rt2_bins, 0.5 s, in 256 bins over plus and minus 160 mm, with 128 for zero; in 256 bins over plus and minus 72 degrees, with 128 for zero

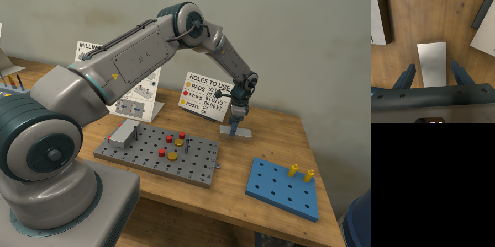R 615 -343 45, 1 0 -100, 99 14 1, 74. Base. Camera -131 -283 552, 80 15 -58, 25 -96 9

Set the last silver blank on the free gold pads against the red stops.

0 128 128 116 128 128 128 84 128 128 128
